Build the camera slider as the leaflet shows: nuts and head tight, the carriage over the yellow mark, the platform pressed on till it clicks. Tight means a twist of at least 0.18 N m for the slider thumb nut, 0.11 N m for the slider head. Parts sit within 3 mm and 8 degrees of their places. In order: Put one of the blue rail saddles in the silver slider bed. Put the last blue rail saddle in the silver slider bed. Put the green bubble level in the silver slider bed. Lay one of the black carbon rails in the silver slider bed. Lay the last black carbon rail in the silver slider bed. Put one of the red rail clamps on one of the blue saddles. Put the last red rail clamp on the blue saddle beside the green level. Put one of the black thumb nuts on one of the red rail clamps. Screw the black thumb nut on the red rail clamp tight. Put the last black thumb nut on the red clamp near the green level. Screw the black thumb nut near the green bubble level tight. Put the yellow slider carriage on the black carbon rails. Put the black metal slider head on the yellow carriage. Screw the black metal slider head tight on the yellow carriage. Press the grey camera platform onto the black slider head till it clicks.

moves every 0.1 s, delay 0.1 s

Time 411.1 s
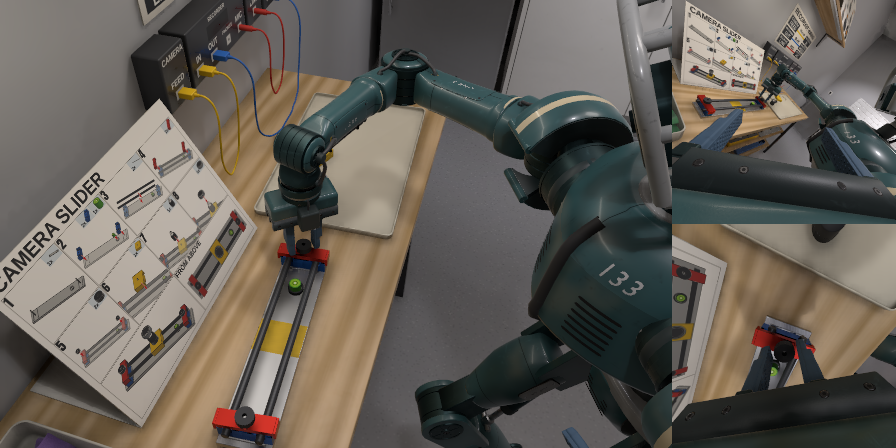C546 R490684418500600500588500548034e533636480 L541621300466512593584459536110e603675248

R500500500500445500500
R500500500500445500500
R500500500500446500500e500497500
R500500500500445500500
R500500500500446500500
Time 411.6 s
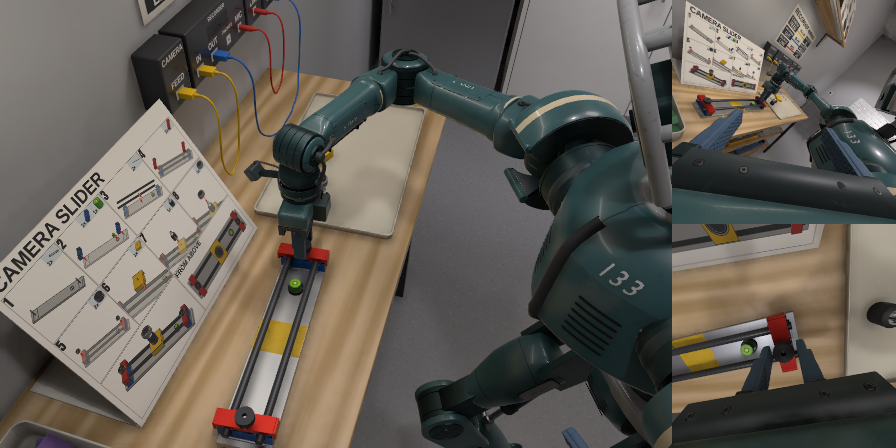C546 R490684418500600500509500600034e533636480 L541621300466512593584458536110e603675248

R500500500501445500500
R500500500501446500500
R500500500500446500500
R500500500500445499500
R500500500500446499500e499496499
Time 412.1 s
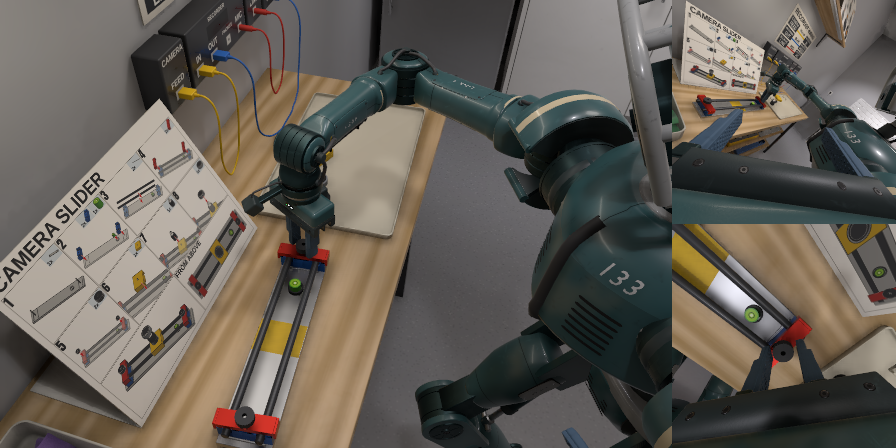C546 R490684418500600500423500563034e533636480 L541621300466512593584458536110e603675248

R500500500500445500500
R500500500500445500500
R500500500500446500500
R500500500500445500500
R500500500500445500500
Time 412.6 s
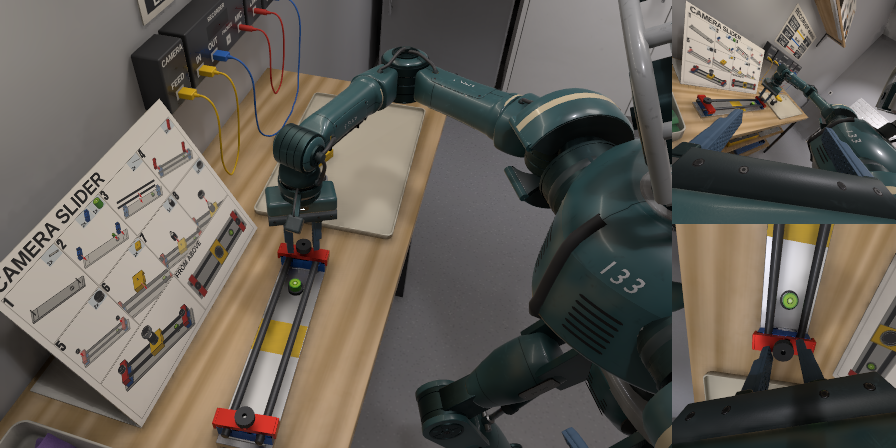C546 R490684418500600500404500472034e533635480 L541621300466512593584458536110e604675248

R500500500501445500500
R500500500501445500500
R500500500501445499500
R500500500500446499500
R500500500500447500500e499496499
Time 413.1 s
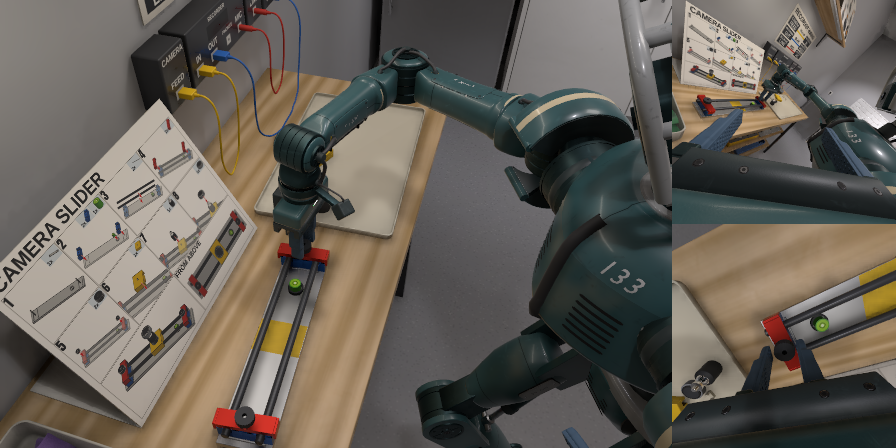C546 R490684418500600500471500404034e533635480 L541621300466512593584459536110e604675248

R500500500500451500500
R500500500500456500500
R500500500500473500500
hold
hold
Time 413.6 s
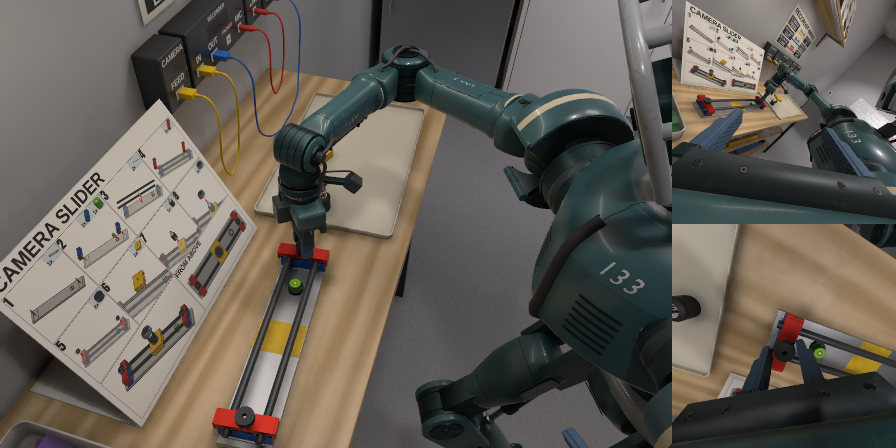C546 R490684418500600499539499408034e533634480 L541621300466512593584459536110e604675248

R500500500500500500466
hold
hold
hold
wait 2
R500500501501518500500
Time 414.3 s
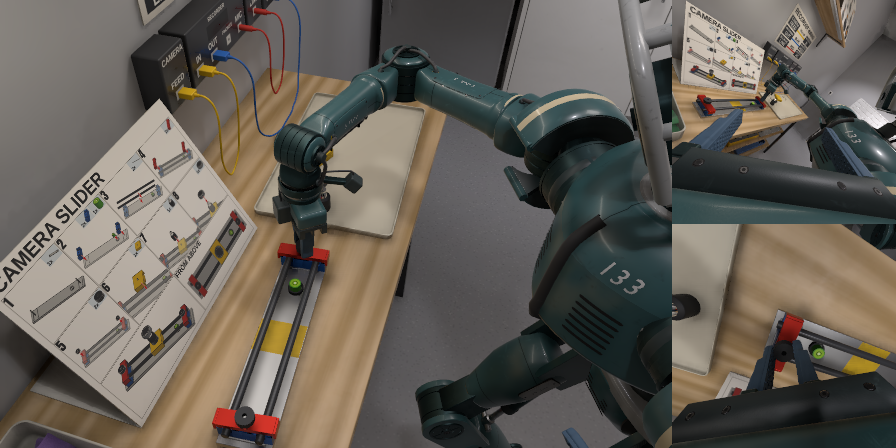C546 R490684418500600499539499408026e533634480 L541621300466512593584459536110e604675248

R500500501500536500500
R500500501500547500500
R500500501500552500500
R500500501500554500500
R500500501500555500500e499498499
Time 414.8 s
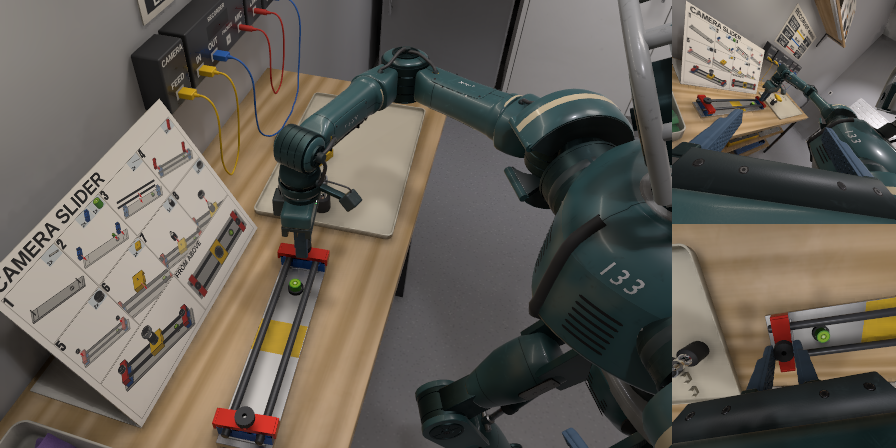C546 R490684418500600500480500402026e533635480 L541621300466512593584458536110e604675248

R500500501500555500500
R500500501500555500500
R500500501500556501500
R500500501500555501500
R500500501500555501500
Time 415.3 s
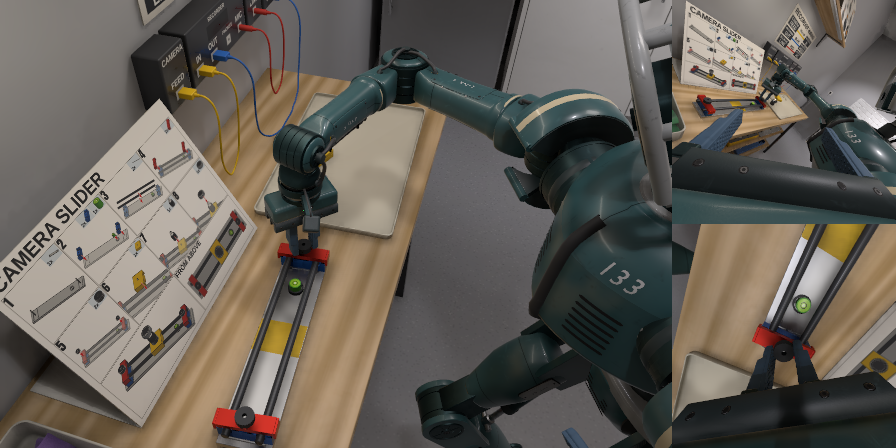C546 R490684418500600500408500462026e533635480 L541621300466512593584458536110e604675248

R499500501500555501500e500499500
R499500501500554501500
R499500501500555501500
R499500501500555501500
R499500501500555501500e500498500
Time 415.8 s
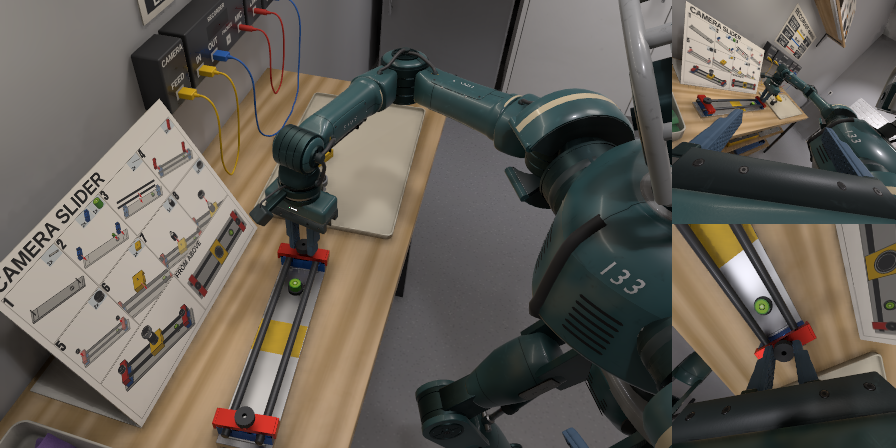C546 R490684418501600500416501555026e532636480 L541621300466512593584459536110e604675248

R499500501500554501500
R499500501500555501500
R499500501500555501500
R499500501500556501500
R499500501500555501500
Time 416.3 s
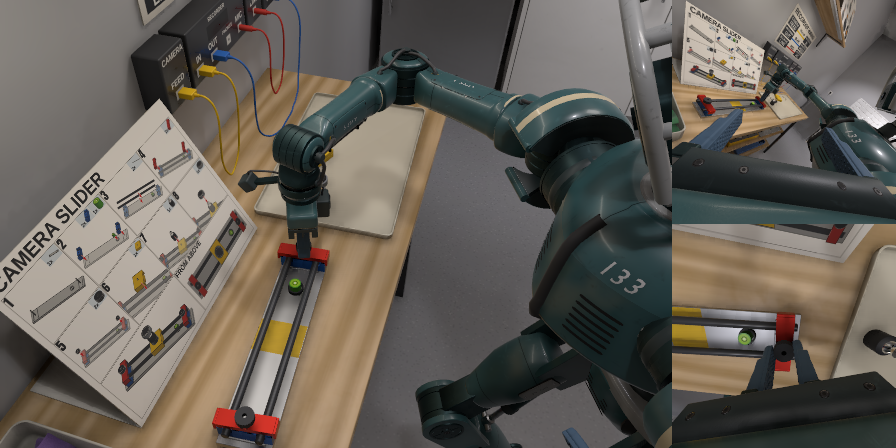C546 R490684418501600499489501599026e533636480 L541621300466512593584459536110e604675248

R499500501500555501500e499498499
R499500501500555501500
R499500501500555501500
R499500501500555500500
R499500501500555500500
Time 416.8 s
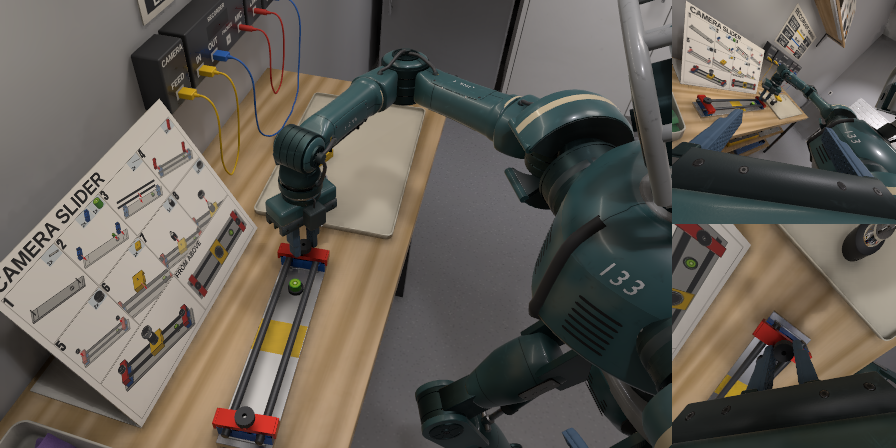C546 R490684418500600499576500565025e533636480 L541621300466512593584459536110e603675248

R499500501500552501500
R500500501500544501515
R500500501500527501508e500497500
R500500500500511500500
hold
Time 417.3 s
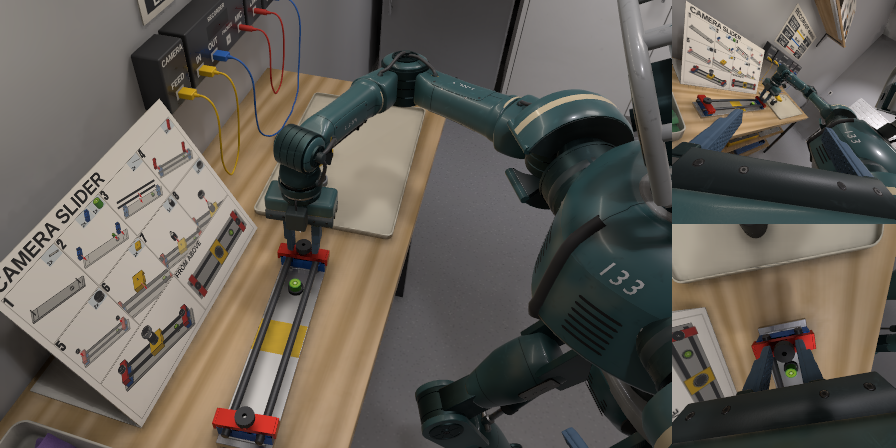C546 R490684418500600500599500484032e533636480 L541621300466512593584459536110e603675248

R500500500500497500500
R500500500500482500500
R500500500500465500500
R500500500501454500500
R500500500501448500500
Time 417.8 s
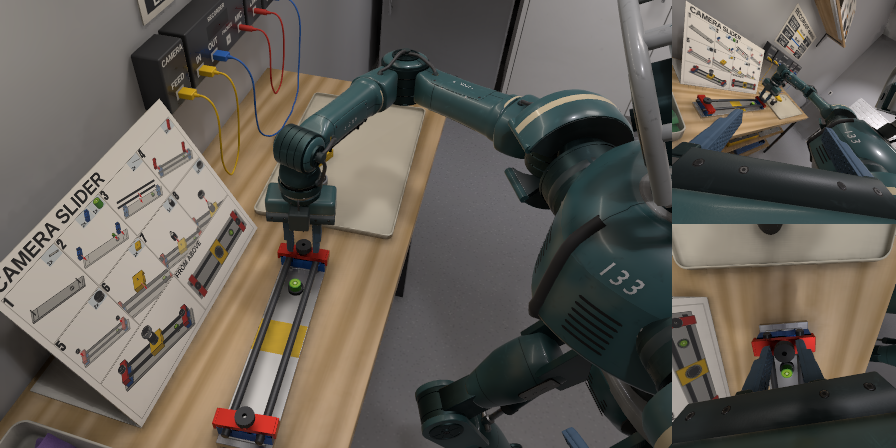C546 R490684418500600499600500504033e533636480 L541621300466512593584459536110e603675248

R500500500500446500500
R500500500500445500500
R500500500500445500500
R500500500501445500500e499497499
R500500500501446499500
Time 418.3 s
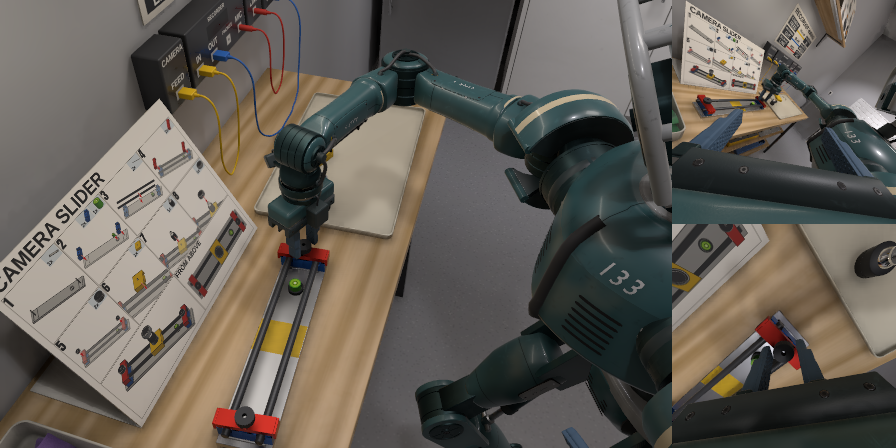C546 R490684418500600500563500578033e533636480 L541621300466512593584459536110e603675248

R500500500500446499500
R500500500500446500500
R500500500500446500500
R500500500500446500500
R500500500500445500500
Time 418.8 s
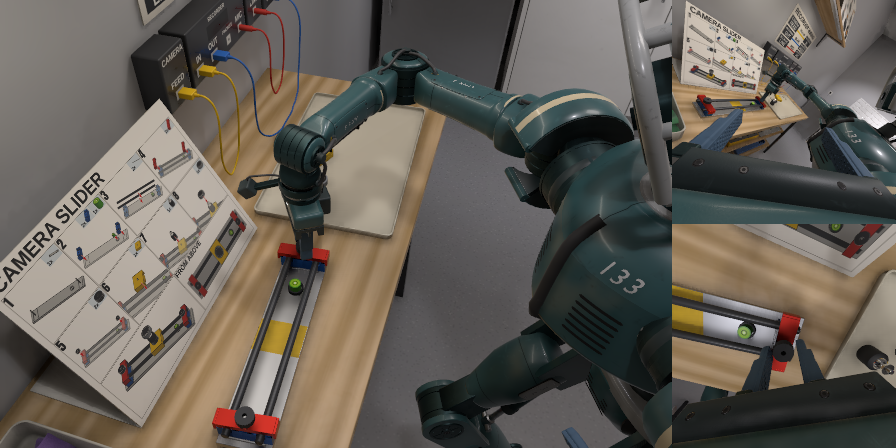C546 R490684418500600500462500592033e533636480 L541621300466512593584459536110e604675248

R500500500500445500500
R500500500501446500500e500496501
R500500500501446500500
R500499500500445499500
R500499500500445499500
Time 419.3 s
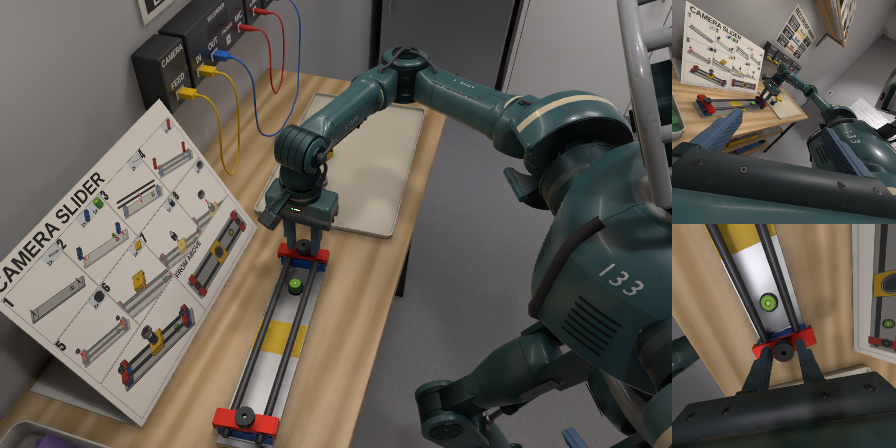C546 R490684418500600500402500520033e533635480 L541621300466512593584459536110e603675248

R499500500500445500500
R500500500500445500500
R500500500500445500500
R500500500501446500500
R500500500501446500500e499497499
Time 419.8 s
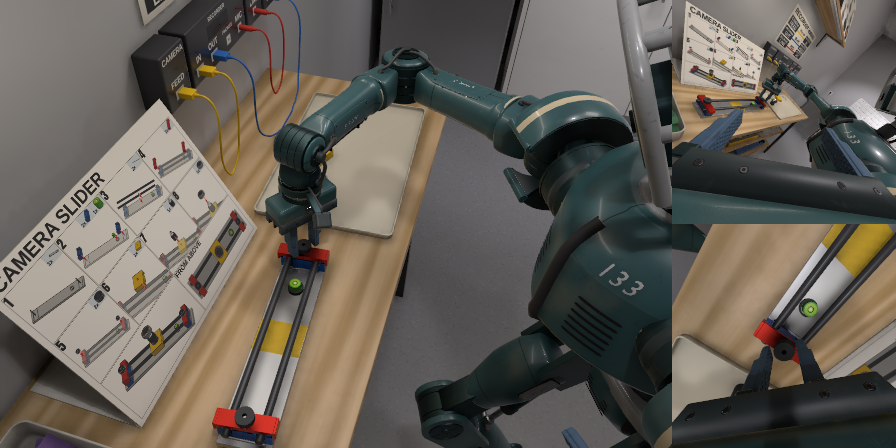C546 R490684418500600499429500429033e533635480 L541621300466512593584459536110e603675248

R500501500501446499500
R500500500500447499500
R500500500500450499500
R500500500500456500500
R500500500500473500500
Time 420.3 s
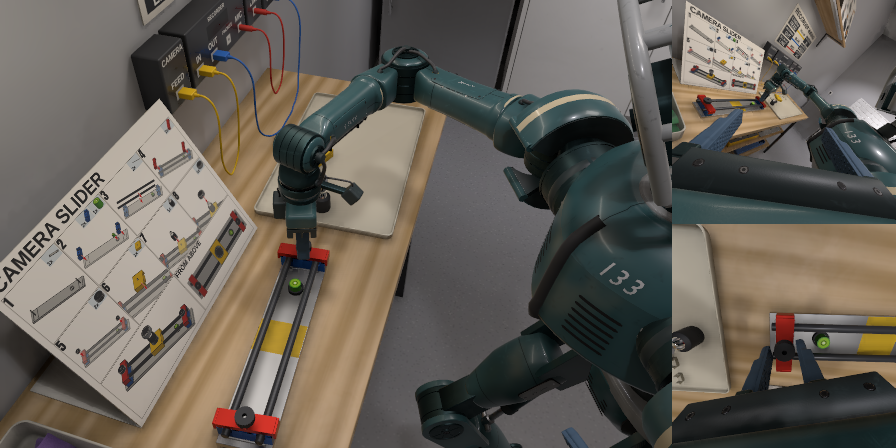C546 R490684418500600500516500401033e533635480 L541621300466512593584459536110e603675248

hold
hold
R500500500500500500467
hold
hold
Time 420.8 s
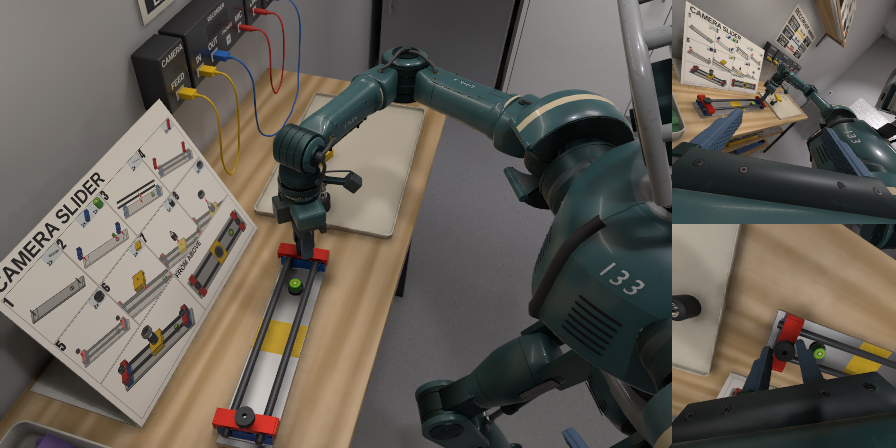C546 R490684418500600500539500408028e533635480 L541621300466512593584459536110e603675248

hold
hold
hold
R499500501500518500500
R499500501500536500500
R500500501500548501500e500497500
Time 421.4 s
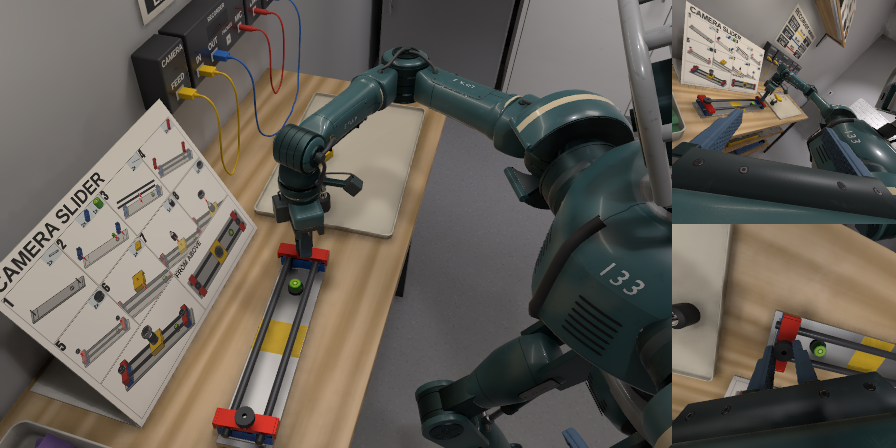C546 R490684418501600499524499403024e533635480 L541621300466512593584459536110e603675248

R500500501500552501500
R500500501500555500500
R500500501500555500500
R500500501500555500500
R500500500500555500500
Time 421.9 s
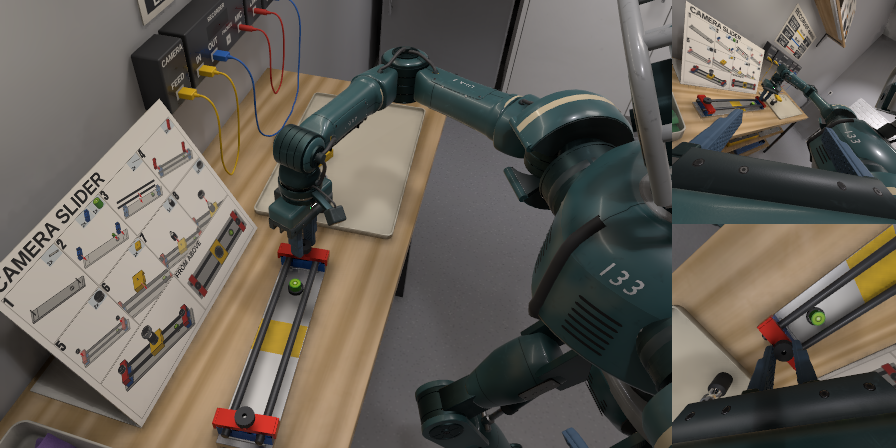C546 R490684418500600500436500423024e533635480 L541621300466512593584458536110e603675248

R500500500500555501500
R500500500500554501500e500499500
R500500500500554501500
R500500500500555501500
R499500500500554501500
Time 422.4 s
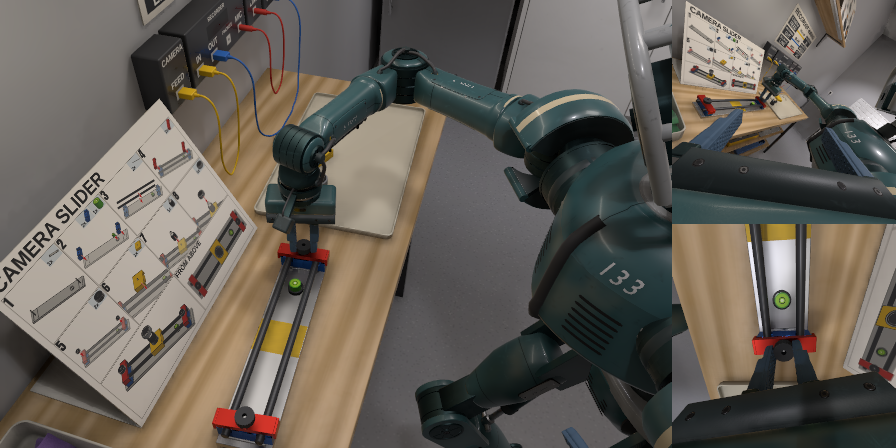C546 R490684418501600500401501510024e532635480 L541621300466512593584459536110e603675248

R499500500500555501500e500498500
R499500500500555501500
R499500500500554501500
R499500500500555501500
R499500501500555501500
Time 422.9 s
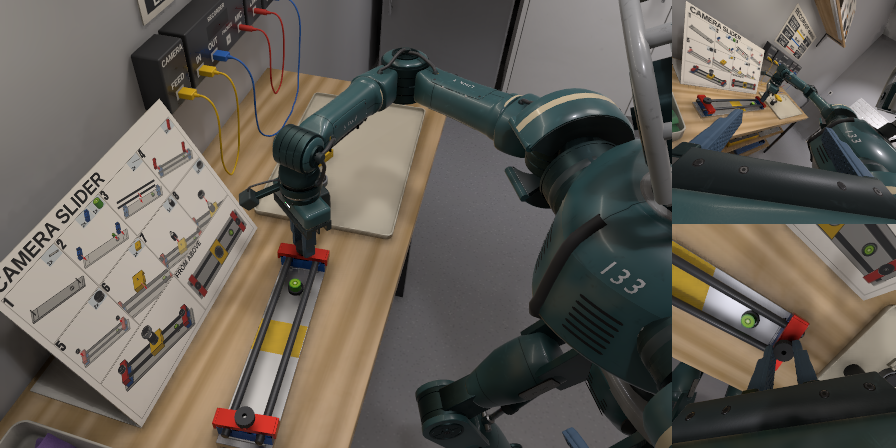C546 R490684418501600499452501588024e533635480 L541621300466512593584459536110e604675248

R499500501500555501500
R499500501501555501500
R499500501501555501500e500497501
R499500501500555501500
R499500501500555501500
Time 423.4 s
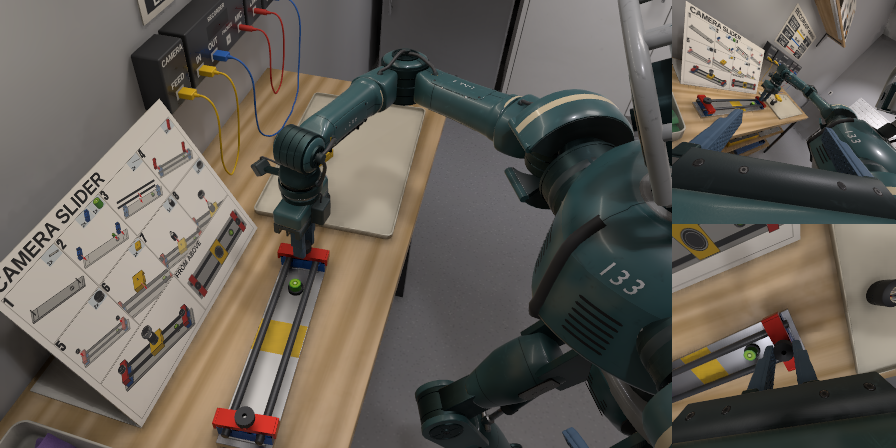C546 R490684418501600500547500589024e533636480 L541621300466512593584459536110e604675248

R499500501500554501500
R499500501500554501500
R499500501500554501500
R499500501500550501500
R499500501500543501515
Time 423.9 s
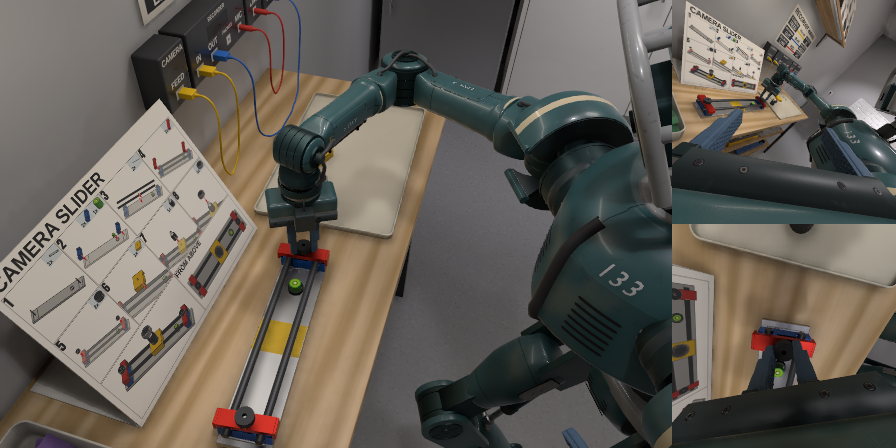C546 R490684418501600499599499512024e533637480 L541621300466512593584459536110e603675248

R499500501501527501509
R500500501500511501500
R501500500500502500500
R500500500500497500500
R500500500500482500500e500497500
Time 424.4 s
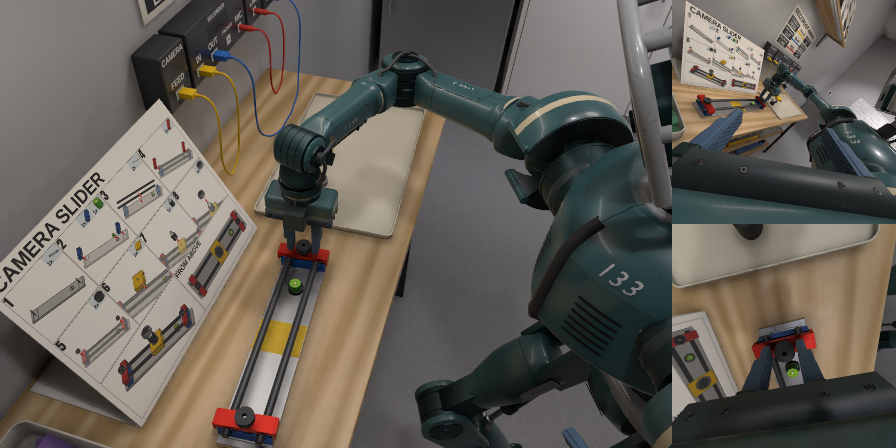C546 R490684418500600500598500480033e533637480 L541621300466512593584459536110e603675248

R500500500500466500500
R500500500500454500500
R500501500501449500500
R500500500501446500500
R500500500500445499500
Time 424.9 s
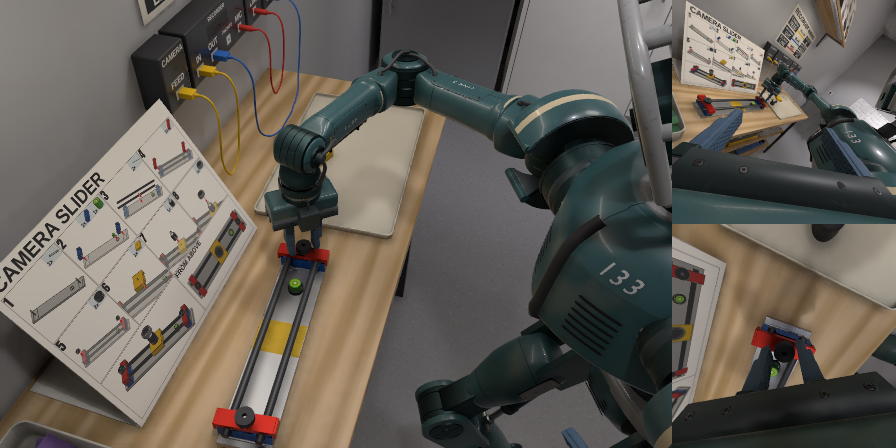C546 R490684418500600500592500539033e533636480 L541621300466512593584459536110e603675248

R500500500500446499500e500495501
R500500500500446500500
R500499500500445500500
R500499500500445500500
R500500500500446500500
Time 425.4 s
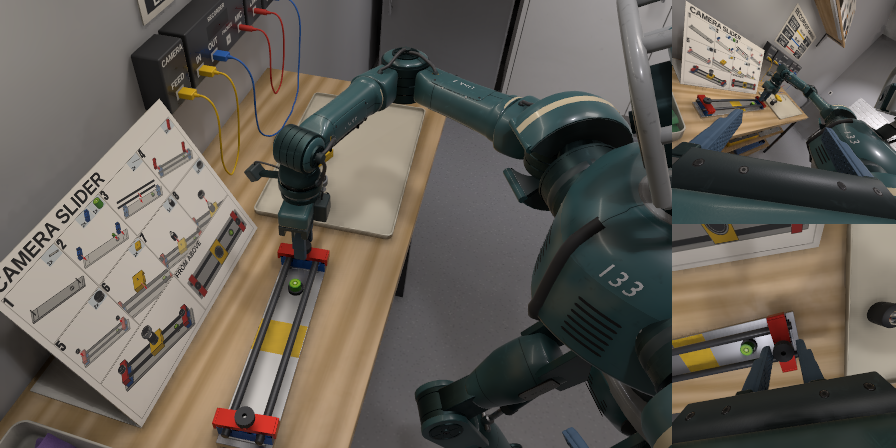C546 R490684418500600500509500600033e533635480 L541621300466512593584459536110e603675248

R500500500500446500500
R500500500501446500500
R500501500501446500500
R500501500500446500500
R500500500500446499500
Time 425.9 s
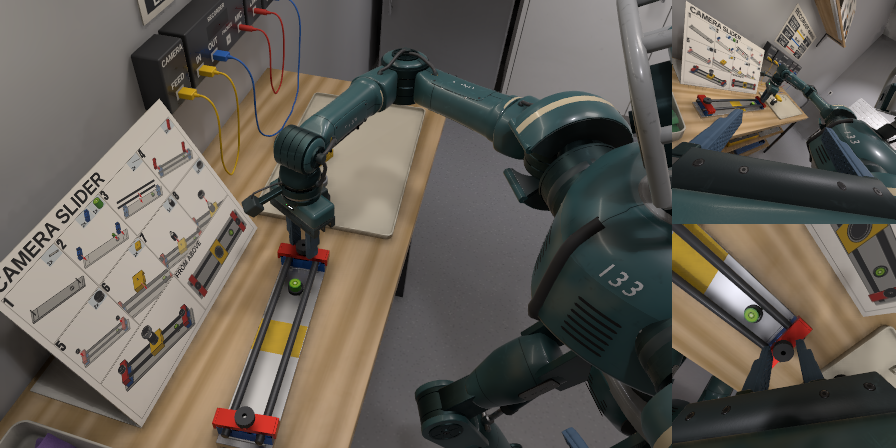C546 R490684418500600500429500571033e533636480 L541621300466512593584459536110e603675248

R500500500500445499500e499496499
R500500500500445500500
R500500500500445500500
R500500500500446500500
R500500500500446500500
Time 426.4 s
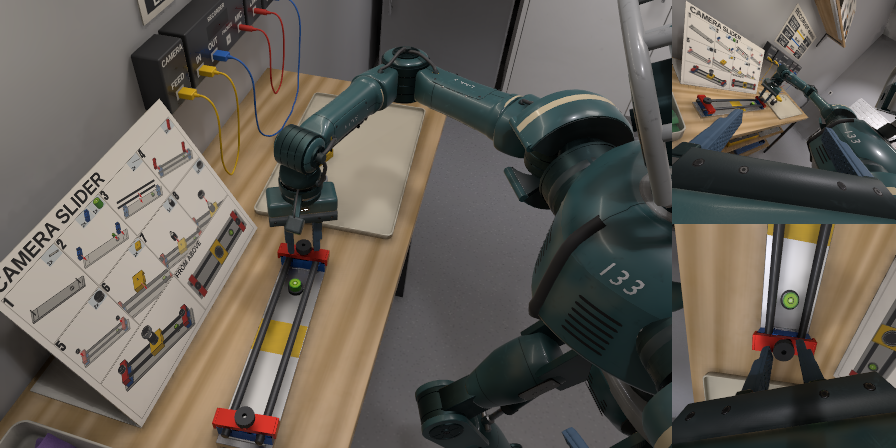C546 R490685418500600500402500481033e533635480 L541621300466512593584459536110e603675248

R500500500500445500500
R500500500501445500500
R500500500501445500500
R500500500501446499500
R500500500500446499500e499497499
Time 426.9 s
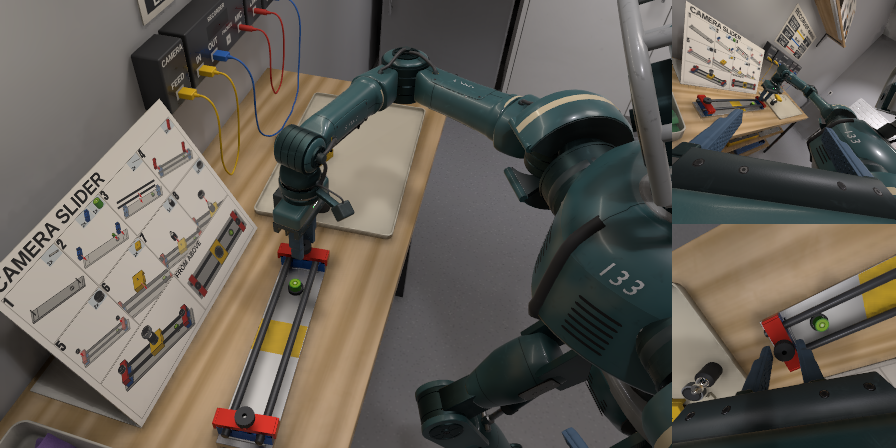C546 R490684418500600500460500408033e533635480 L541621300466512593584458536110e603675248

R500500500500450499500
R500500500500457500500
R500500500500473500500
hold
hold
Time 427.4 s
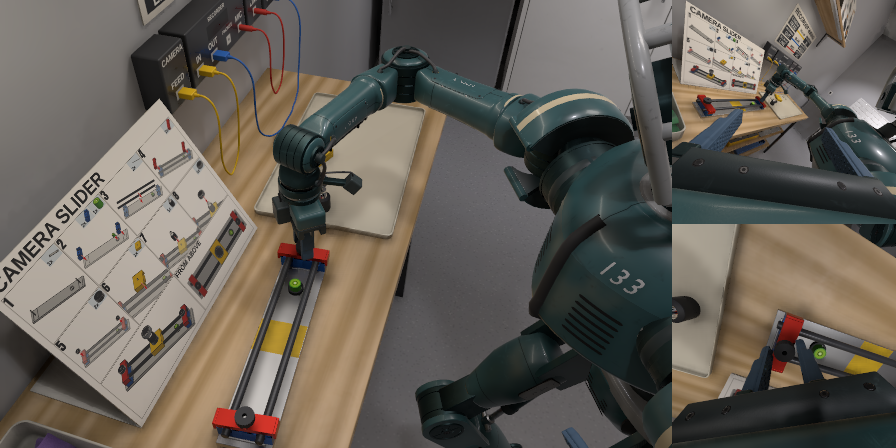C546 R490685418500600500538499408033e533635480 L541621300466512593584459536110e604675248

R500500500500500500467
hold
hold
hold
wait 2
R500500501501518501500
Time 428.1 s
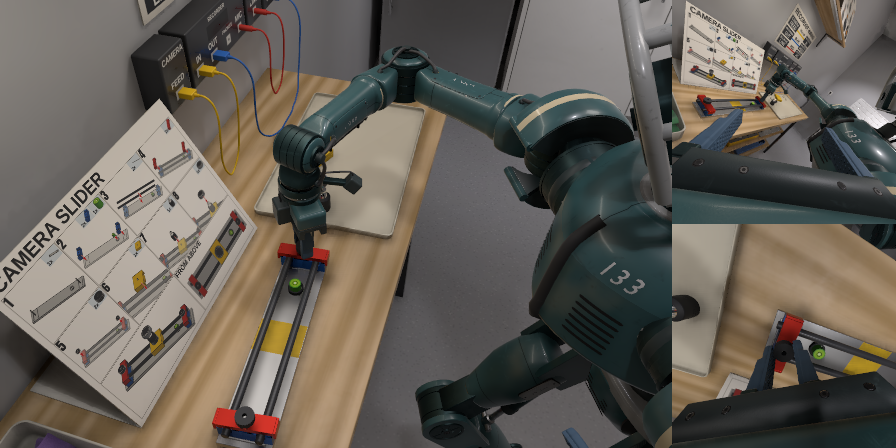C546 R490685418500600499539499408026e533635480 L541621300466512593584459536110e604675248

R500500501500536501500
R500500501500548500500
R500500501500552500500e499499499
R499500501500554500500
R500500501500555500500
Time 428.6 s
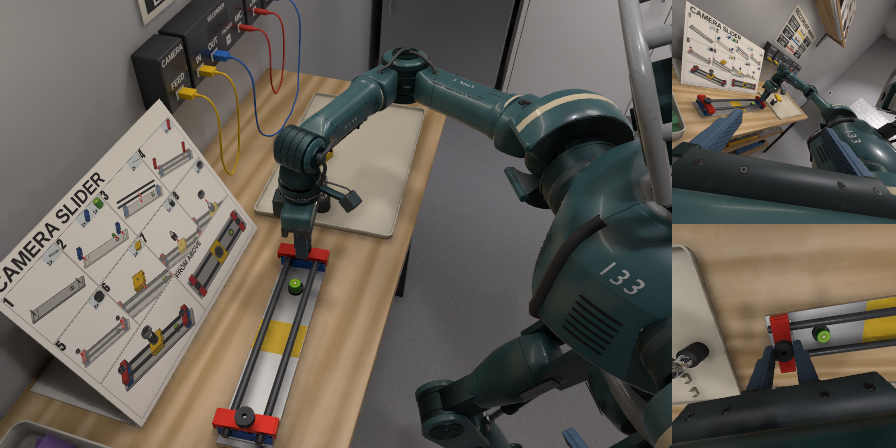C546 R490685418500600500480500402026e533635480 L541621300466512593584459536110e604675248

R500500501500555501500
R500500501500555501500
R500500501500554501500e500498500
R499500501500555501500
R499500501500555501500
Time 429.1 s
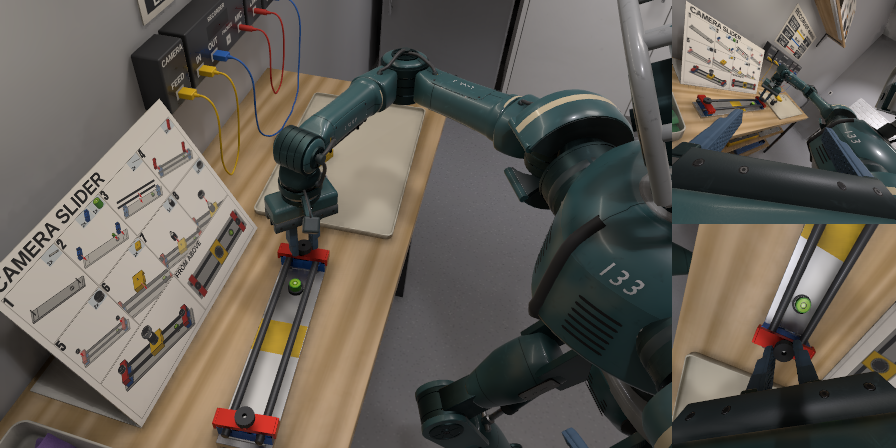C546 R490685418500600500407500462026e532635480 L541621300466512593584459536110e603675248

R499500501500555501500
R500500501500555501500
R500500501500555501500
R500500501500555501500e500498500
R499500501500554501500
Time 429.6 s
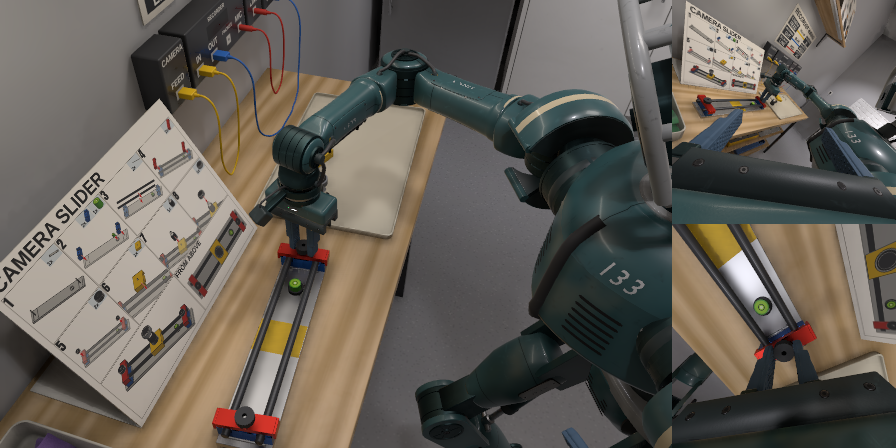C546 R490685418501600500417501556026e532636480 L541621300466512593584459536110e603675248

R499500501500554501500
R499500501500555501500
R499500501500555501500
R499500501501555501500
R499500501501555501500e499498499
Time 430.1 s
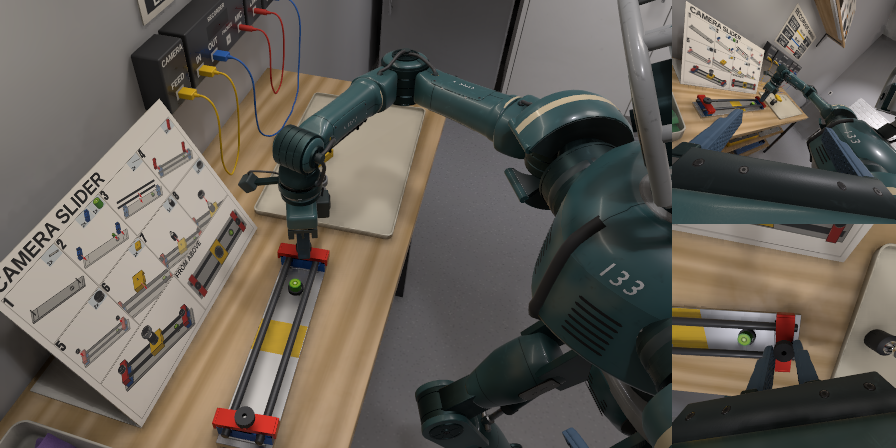C546 R490685418501600499499501600026e533636480 L541621300466512593584459536110e603675248

R499500501500555501500
R500500501500555501500
R500500501500555501500
R499500501500555501500
R499500501500554500500
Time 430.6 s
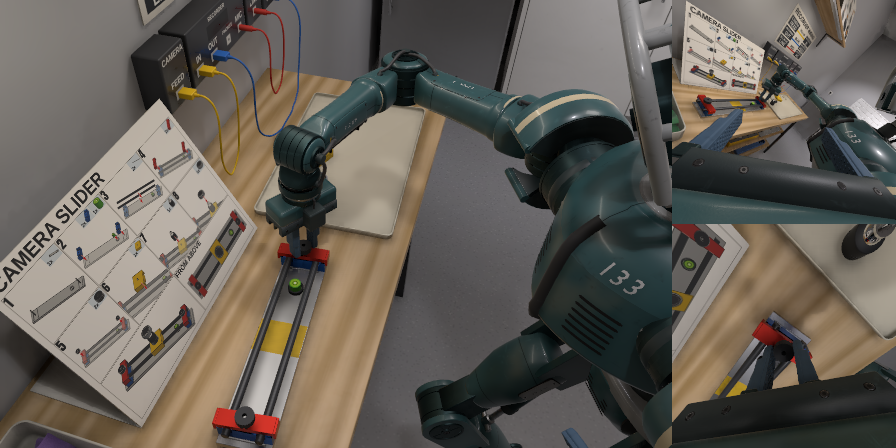C546 R490685418500600499577500564026e533636480 L541621300466512593584459536110e604675248

R499500501500551501500e499498499
R500500501500543501500
R500500501500527501500
hold
hold
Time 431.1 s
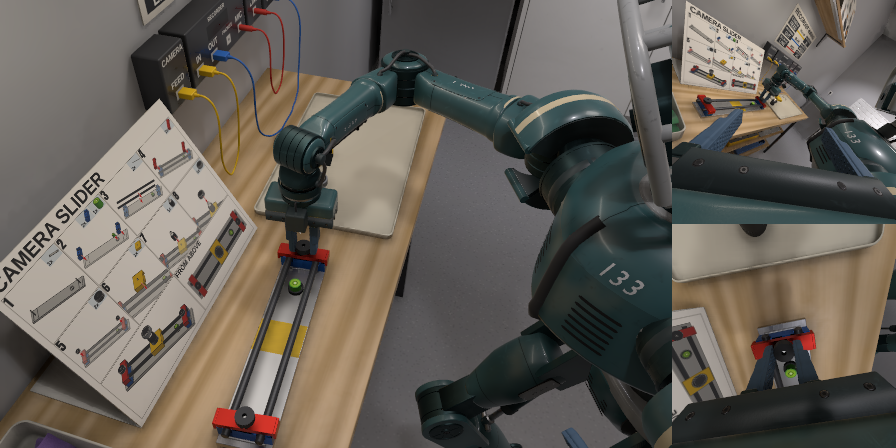C546 R490685418500600500598500481026e533636480 L541621300466512593584458536110e603675248

hold
R500500501500500500515
R500500501500500500513
hold
hold
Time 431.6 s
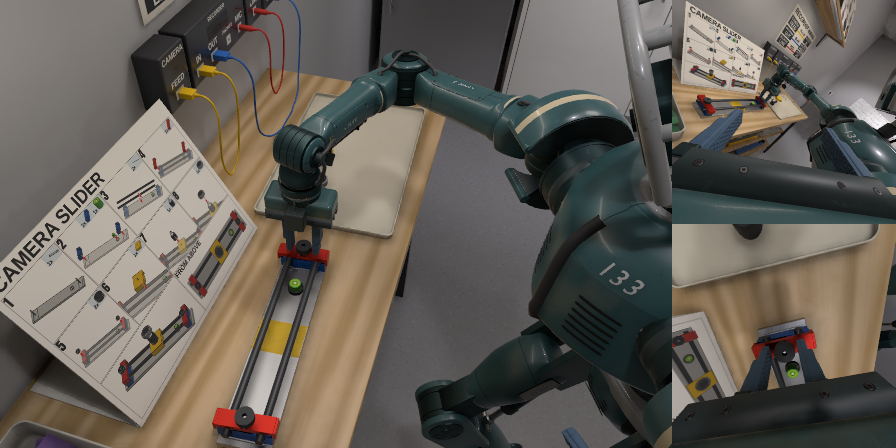C546 R490685418500600499598499479036e533636480 L541621300466512593584459536110e603675248

hold
hold
R500500500500483500495
R500500500501465500500
R500500500501454500500
R500500499500449500500
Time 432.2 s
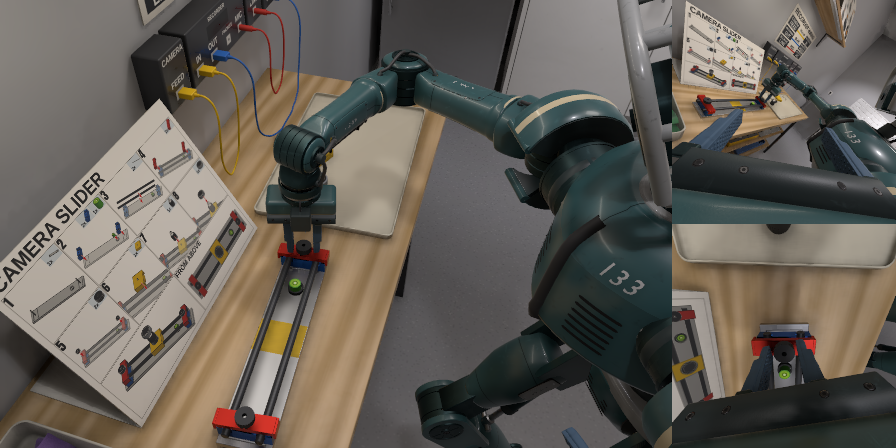C546 R490685418500600500600500503034e533636480 L541621300466512593584459536110e603675248

R500500500500448500500
R500500500500447500500
R500500500500447500500e499496499
R499500500500447500500
R499500500501447500500
